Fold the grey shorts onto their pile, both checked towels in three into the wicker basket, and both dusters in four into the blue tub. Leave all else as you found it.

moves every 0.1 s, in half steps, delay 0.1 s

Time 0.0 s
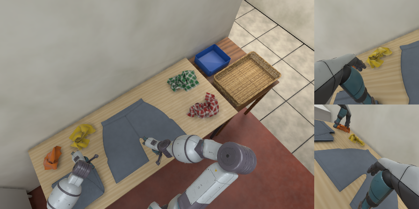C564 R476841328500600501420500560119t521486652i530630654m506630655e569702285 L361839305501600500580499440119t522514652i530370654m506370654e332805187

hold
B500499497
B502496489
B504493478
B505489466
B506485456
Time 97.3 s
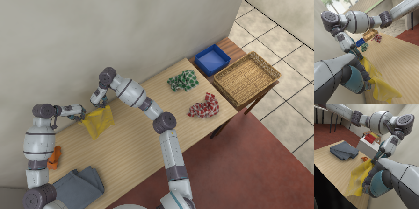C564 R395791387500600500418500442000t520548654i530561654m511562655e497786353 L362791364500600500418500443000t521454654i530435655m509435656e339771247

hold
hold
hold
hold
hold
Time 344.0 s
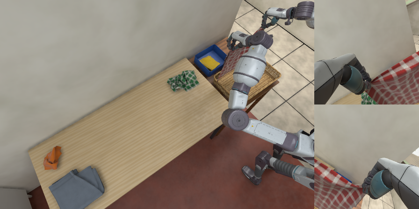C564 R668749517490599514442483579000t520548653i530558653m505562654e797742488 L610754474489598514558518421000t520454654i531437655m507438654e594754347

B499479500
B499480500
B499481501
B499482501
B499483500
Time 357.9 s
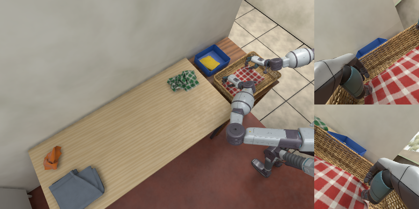C564 R690875526481595523439470573025t521535653i530580654m506581654e830803504 L636876478481595523561530427026t522465653i530419655m506419655e612812343

hold
L500500500
hold
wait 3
L500502502
hold
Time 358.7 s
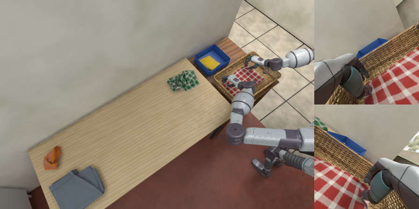C564 R690875526480595524439469573025t521535653i530580654m506581654e830803504 L635876479480595524561531427025t522465653i530419655m506419655e612813343

hold
hold
R493494507 L497496505
R488490512 L490492512e499492508
R490482512 L488486514e498486510
R493474507e499480504 L490478514
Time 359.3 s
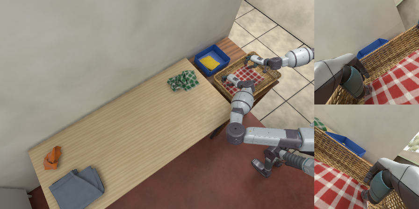C564 R688874528480595524439469573025t521535653i530580654m506581654e829803505 L634875480480595524561531427025t522465653i530419655m506419655e612812344

R499464504 L495468509
R500458500 L498462502
R500460498498502498500 L500460500498500498500
R500462498 L500460500498502498500
R499462496495502497500e497472505 L500464498495502497500e494474499
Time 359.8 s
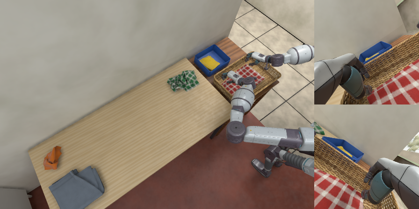C564 R688864528481595523439470574025t521535653i530580654m506581654e829798505 L633866482481595523561530427025t522465653i530419655m506419655e611808345

R503464493495504495500e497470505 L501466496495502497500e494472499
R504462489495504495500e494476503 L503462495495504497500
R506464487495502495500e498478502 L505464491493504495500
R506464483493502497500e500476502 L506464489493504495500
R507466481493504497500 L508466489495502495500
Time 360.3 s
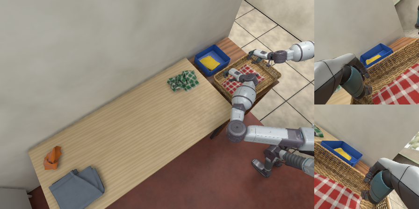C564 R689854526485597519440476576025t521535653i530580654m506581654e828792506 L634857480485597519560525424025t522465653i530419655m506419655e610802344

R509468478495504495500 L510464488495502495500
R510468474495502495500 L512466484493504495500
R510468472495502495500 L511468482493504497500
R512468470495504495500 L513468482495502497500
R512470470495504495500 L515468479495502497500
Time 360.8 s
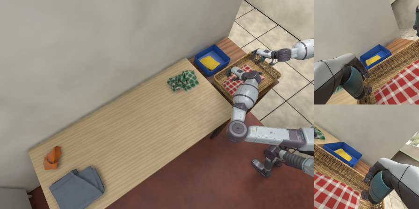C564 R692846519489598515442481579025t521535653i530580654m506581654e828787506 L637848476489598515558519421025t522465653i530419655m506419655e608797342

R512474470495502497500e498476500 L513470480495504495500
R510480474495502497500e498480500 L511476482495504497500
R507484481 L510484486495502497500
R504492489 L505492493
R502500498498500498500
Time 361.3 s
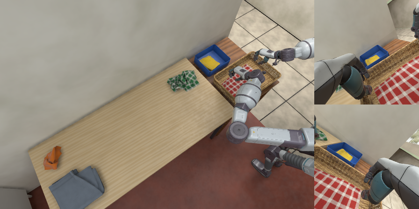C564 R694840512491599512443485581025t521535653i530580654m506581654e828782507 L640842471492599512557514419025t522465653i530419655m506419655e608793340

hold
hold
R499498504503498504500t500499500i500501500m500501500 L499496508498508500500t500502500i500498500m500498500e498486502
R499498508507496507500 L499490518496516501500t500503500i500497500m500497500e499484506
R500502512510492511500i500501500 L496482529496524499500e499482508
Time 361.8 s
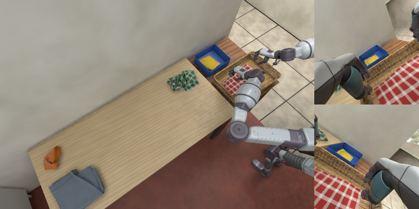C564 R694840513490599512442484580026t521535653i530581654m506581654e829782507 L640841472492599511554513417027t522466653i530418655m506418654e608792340

R498502516512488512500 L494480537493530497500e500484514
R499502518512488514500 L491480544491534497500
R499500518513488516500 L491480546491536497500
R499504518513486516500 L491484546493538497500
R499502520515486516500 L491484550493536497500
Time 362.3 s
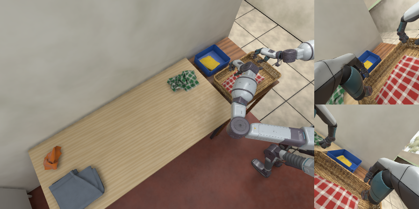C564 R693840517477595522437469571027t521534653i530582654m506582655e836786505 L638836483497600505527506404031t521468653i530416655m506416655e608788345

R499502518515488516500 L492486552493536497500
R499502520513488516500e531516491 L492492552493536497500e512490551
R497502521513488516500e533514491 L490496552495536497500e512494551
R497500521513488518500 L490498554500536498500e514502552
R497504519513486516500 L490500556500536500500
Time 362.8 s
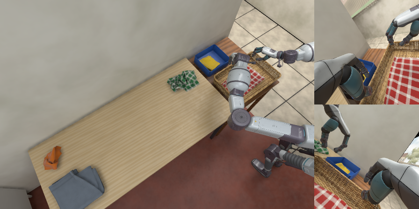C564 R692840523462587530435451559027t521534653i530582654m506582655e844791503 L637834496500600500494500400031t521468653i530416655m506416655e611785358

R499504520515486516500 L489500558500538502500
R499502520515488516500 L489500560500538500500
R499504520513488516500 L489500560500536500500
R497502521513488516500 L489500562502536502500
R499504520513488516500 L489498560502534502500
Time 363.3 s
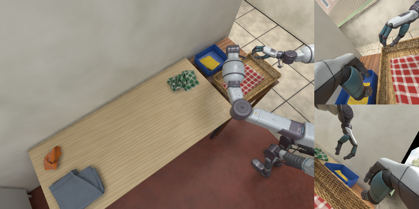C564 R691840529447577535437436544027t521534653i530582654m506582655e851798500 L634834512500600500461500408031t521468653i530416655m506416655e617789375

R498502516510490513500 L491500550500528502500
R500502510507492509500 L494500537500522502500e533492558
R499500504505496505500 L497500519
L497498505
L498500498500500500500
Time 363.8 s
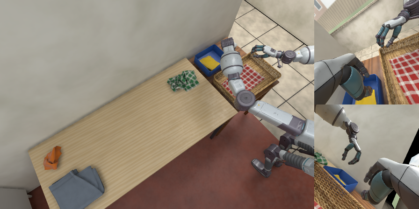C564 R690841532438570536440428535027t521534653i530582654m506582655e854805497 L632834522500600500444500417031t521468653i530416655m506416655e626789392

hold
L500500500
hold
hold
hold
L498498500
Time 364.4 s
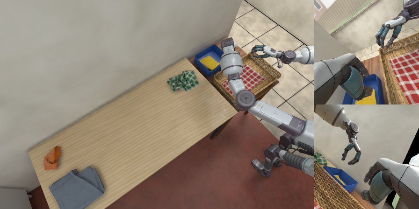C564 R690840532438570536440428535027t521534653i530582654m506582655e854805497 L632834522500600500444500417031t521468653i530416655m506416655e627789392

hold
hold
hold
hold
B500502500
B501505500
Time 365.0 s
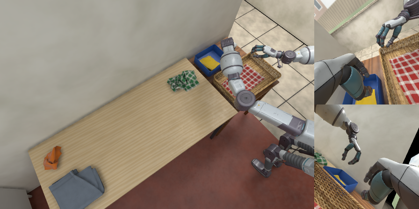C564 R690840532438570536440428535027t521534653i530582654m506582655e854805497 L632834522500600500444500417031t521468653i530416655m506416655e627789392

B501508500
B502511500
B502514500
B502517500
B502519500
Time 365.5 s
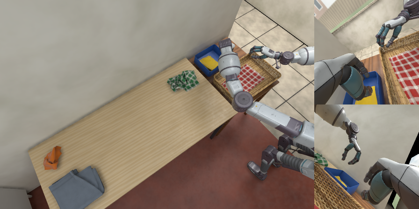C564 R685840529438570536440428535027t521534653i530582654m506582655e850805495 L627834519500600500444500417031t521468653i530416655m506416655e622789390

B503521500
B503523499
B503525499
B504528500
B504530500
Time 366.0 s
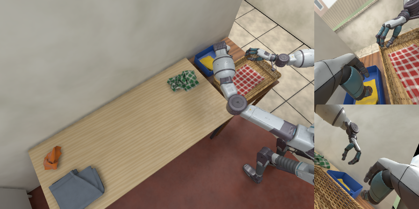C564 R675840523438570536440428535027t521534653i530582654m506582655e840805489 L617834514500600500444500417031t521468653i530416655m506416655e612789384

B504532500
B504533500
B505535500
B505536499
B505537499
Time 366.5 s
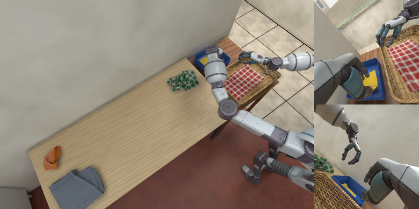C564 R659840515438570536440428535027t521534653i530582654m506582655e825805481 L601834505500600500444500417031t521468653i530416655m506416655e597789376

B505538500
B505540500
B506540499
B506541499
B505541500
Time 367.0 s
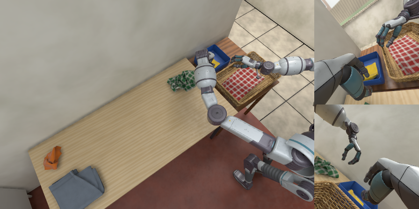C564 R641840505438570537440428535027t521534653i530582654m506582655e807805471 L583834496500600500443500418031t521468653i530416655m506416655e579789367

B505541500
B506541500
B506541499
B505540499
B505539500
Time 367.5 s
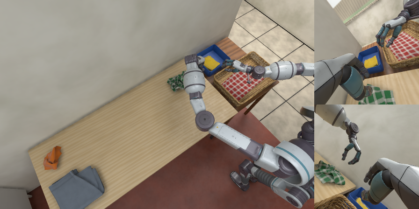C564 R622840495438570537440428535027t521534653i530582654m506582655e787805461 L564834486500600500443500418031t521468653i530416655m506416655e560789357

B505538500
B505538500
B505537499
B505535500
B504533500
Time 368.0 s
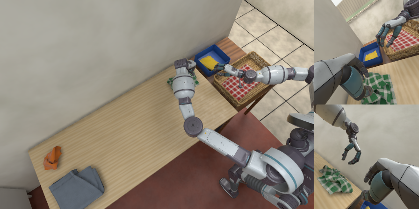C564 R604840486438570537440428535027t521534653i530582654m506582655e770805451 L546834476500600500443500418031t521468653i530416655m506416655e542789347

B504532500
B504530499
B504528499
B504526500
B503524500
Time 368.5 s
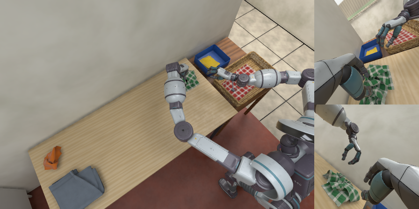C564 R590840478438570537440428535027t521534653i530582654m506582655e755805443 L532834469500600500443500418031t521468653i530416655m506416655e527789340

B503521500
B502519500
B502516500
B502514500
B502511500
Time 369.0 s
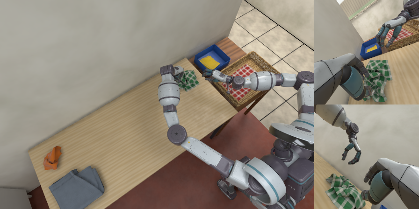C564 R581840473439570537440428535027t521534653i530582654m506582655e745805438 L523834464500600500443500418031t521468653i530416655m506416655e517789334

B501509500
B501506500
hold
hold
hold
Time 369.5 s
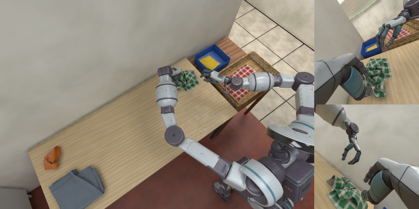C564 R578840472439570537440428535027t521534653i530582654m506582655e742805436 L520834462500600500443500418031t521468653i530416655m506416655e513789333

R499512506
R496524511
R492536515
R491540520
R491542520
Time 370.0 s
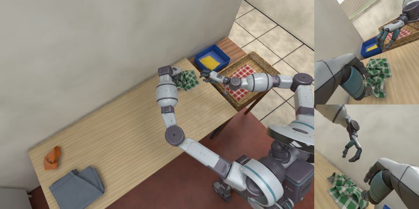C564 R577846474438570537440428535027t521534653i530582654m506582655e740808436 L520834462500600500443500418031t521468653i530416655m506416655e513789333

R489538520e482526499
R485538519e480526499
R483538519e478526499
R480538517e476528500
R476534516e472528500
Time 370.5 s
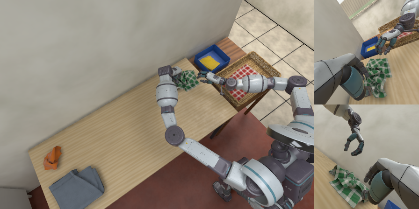C564 R573856479438570537440428535027t521534653i530582654m506582655e736816436 L520834462500600500443500418031t521468653i530416655m506416655e513789333

R476530514e472524500
R477522510e476520500
R487512506e486512498
Re494504499
hold
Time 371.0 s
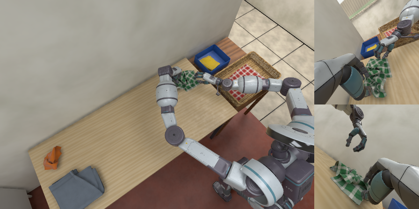C564 R568862482438570537440428535027t521534653i530582654m506582655e729821436 L520834463500600500443500418031t521468653i530416655m506416655e513789333

hold
R498500498
R494500499
R488498498
R486498498
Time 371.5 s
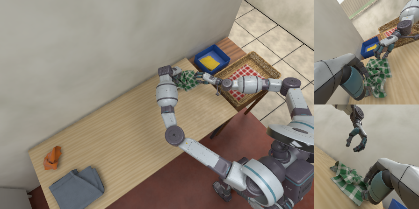C564 R568862482438570537440428535027t521534653i530582654m506582655e729821436 L520834463500600500443500418031t521468653i530416655m506416655e514789333

R484498500
R484498500
R484498502
R486498504
R487498508
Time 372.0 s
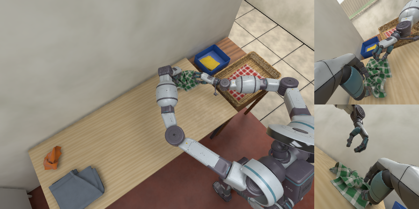C564 R563862482438570537440428535027t521534653i530582654m506582655e725822437 L520834463500600500443500418031t521468653i530416655m506416655e514789333

R487498508
R485498508e484498504
R485498508e484498504
R489498506e488498504
R491494505e490496503
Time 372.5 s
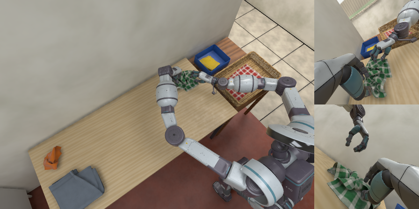C564 R560861484438570537440428535027t521534653i530582654m506582655e721821437 L520834463500600500443500418031t521468653i530416655m506416655e514789333

R493488505e493490505
R493484505e493490505
R493486505e493490505
R490490503e492492503
R492492503e492494503
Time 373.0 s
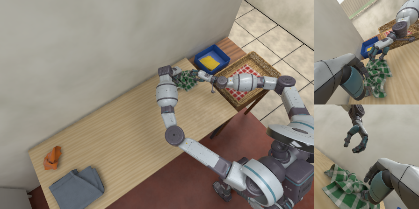C564 R558858486438570537440428535027t521534653i530582654m506582655e719819439 L520834462500600500443500418031t521468653i530416655m506416655e513789333

R494494503e494496503
Re498500500
hold
hold
hold
hold
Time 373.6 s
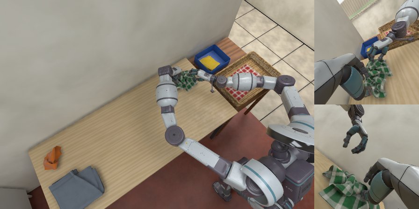C564 R557857486438570537440428535027t521534653i530582654m506582655e718819439 L520834463500600500443500418031t521468653i530416655m506416655e513789333

hold
R503500506
R507498509
R508498511
R507496509
R505496509
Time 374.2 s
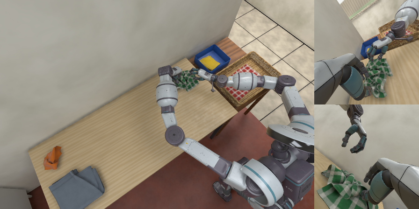C564 R558857488438570537440428535027t521534653i530582654m506582655e719819439 L520834463500600500443500418031t521468653i530416655m506416655e513789333

R503494508
R501492506
R499490504e499488504
Re499490504
R500498500
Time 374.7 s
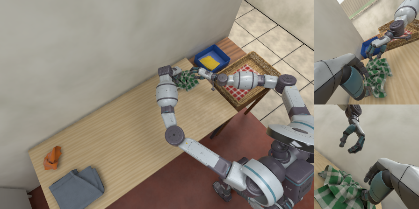C564 R558855490438570537440428535027t521534653i530582654m506582655e719817439 L520834463500600500443500418031t521468653i530416655m506416655e513789333

hold
hold
hold
R496498503
R494498503
R492498503
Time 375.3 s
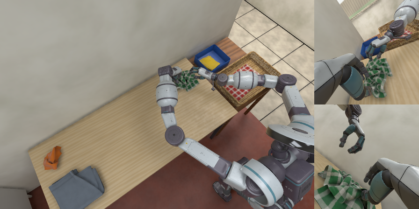C564 R558855490438570537440428535027t521534653i530582654m506582655e719816440 L520834463500600500443500418031t521468653i530416655m506416655e513789333

R492498503
hold
hold
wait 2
R502502500t500503500i500497500m500496500
R502504500t500504500i500496500m500495500
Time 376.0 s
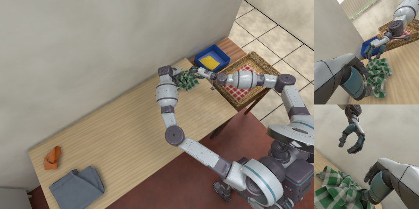C564 R557854490438570537440428535027t521534653i530582654m506582655e718816440 L520834463500600500443500418031t521468653i530416655m506416655e513789333

R504504499i500496500m500495500
R504504497t500503500i500496500m500495500
R506504497t500503500i500496500m500495500
R504506497t500503500i500495500m500495500
R504506497t500503500i500495500m500495500
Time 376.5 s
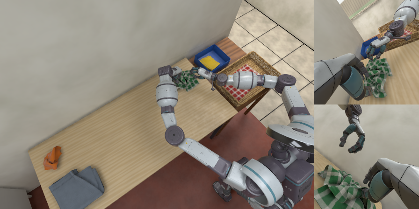C564 R558856490438570537440428535014t521540653i530575655m506573655e719817440 L520834463500600500443500418031t521468653i530416655m506416655e513789333

R504506497t500503500i500495500m500495500
R506504497t500503500i500495500m500495500
R504504497t500504500i500495500m500495500
Ri500495500m500495500
Rt500504501i500494500m500494500
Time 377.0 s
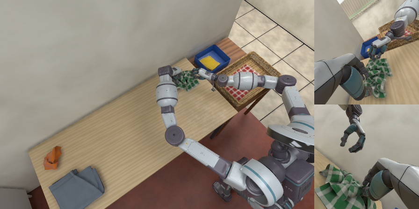C564 R559857489438570537440428535001t522545653i530567655m506566655e720818439 L520834463500600500443500418031t521468653i530416655m506416655e513789333

Rt500504500i500494499
Rt500506500
hold
Rt501515495i499489496m500495497
Rt503529488i499479491m501490494
Rt504538482i498472487m501487493
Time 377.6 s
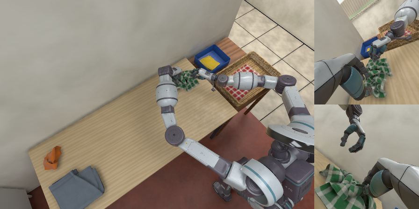C564 R559857489438570537440428535000t522547654i530565655m506561655e720818439 L520834463500600500443500418031t521468653i530416655m506416655e513789333

hold
hold
Rm501490494
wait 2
R500492502500502500500
R499484504498502498500
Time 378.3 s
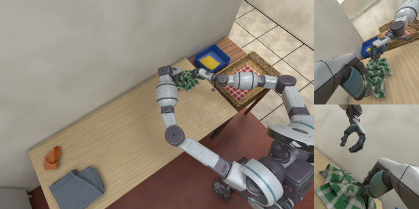C564 R559857489438570537440428535000t521548654i531563655m506559654e720818439 L520834463500600500443500418031t521468653i530416655m506416655e513789333

R497474507497504494500
R496468511497504492500e489442518
R494466513495504493500e485436519
R494466515495504493500
R492468513495506493500
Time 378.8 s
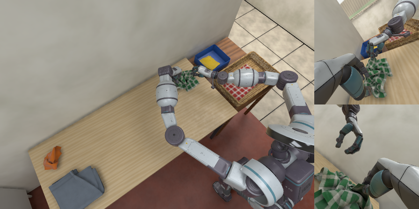C564 R558850491442573537438432539000t521548654i531563655m506559654e717808442 L520834462500600500443500418031t521468653i530416655m506416655e513789333

R492470515495506491500
R491474518493508491500
R491474518493508491500
R489476518494508489500
R491474520494508489500
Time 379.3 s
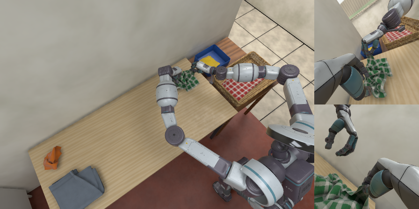C564 R556843496450579536436438547000t521548654i531563655m506559654e712794445 L520834463500600500443500418031t521468653i530416655m506416655e513789333

R491476518493508491500e472442504
R491476518493508491500
R491474520495508491500
R492480515495506491500
R493480517493508491500
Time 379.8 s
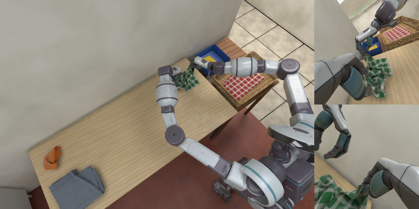C564 R554837501459585534435447555000t521548653i531563655m506559654e705780447 L520834462500600500443500418031t521468653i530416655m506416655e514788333

R494480517493508491500
R494480513493508491500
R496480515495508493500
R496484511495506495500e481466497
R497490509495504495500e484476498
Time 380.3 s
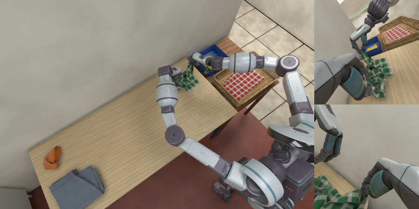C564 R553832505467589531436455562000t521548653i531563655m506559654e698771446 L520834462500600500443500418031t521468653i530416655m506416655e514788333

Re492486499 Le500504498
hold
hold
hold
R498500500
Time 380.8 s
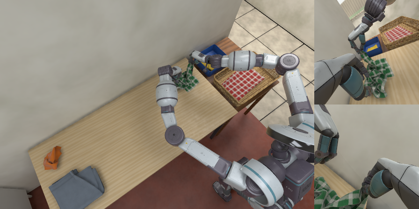C564 R553830506470591530436458564000t521548653i531563655m506559654e696767446 L520833462500600500443500418031t521468653i530416655m506416655e514789333

hold
R498500500
R498500500
hold
R498500500
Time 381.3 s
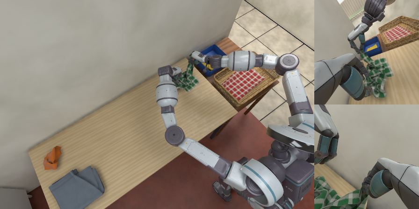C564 R553830506470591530436458564000t521548653i531563655m506559654e696768446 L520834463500600500443500418031t521468653i530416655m506416655e514789333

hold
hold
hold
hold
R500498500 L510502498500502502500t500502500i500498500m500498500
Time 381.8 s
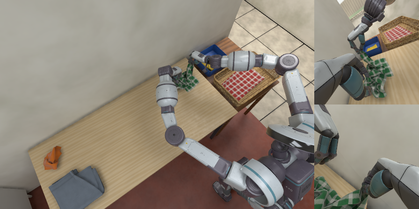C564 R552830506470591530436458564000t521548653i531563655m506559654e696768446 L520834463500600500443500418031t521468653i530416655m506416655e514789333

R498496502 L521506495502504502500t500505500i500495500m500495500
R497494505500502500500 L535512493505508503500t500509500i500492500m500492500
R495494505 L543516491505510505500i500493500m500493500
R493494505500502498500 L547518493505510507500
R495494507 L547520493505510507500
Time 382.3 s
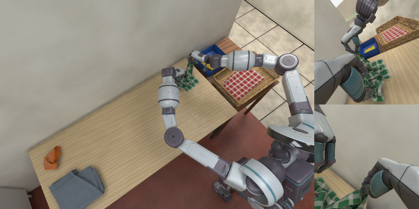C564 R552829507470591530436458565000t521548653i531563655m506559654e695767446 L526836461497600503439501421046t521475653i530409655m506409655e512791330

R495492507 L546522495505510505500e495506493
R497494507500502500500 L544524495505510505500
R495494507 L542526498505510505500
R495494507500502500500 L542528500505510505500
R495494505 L541530502503510506500
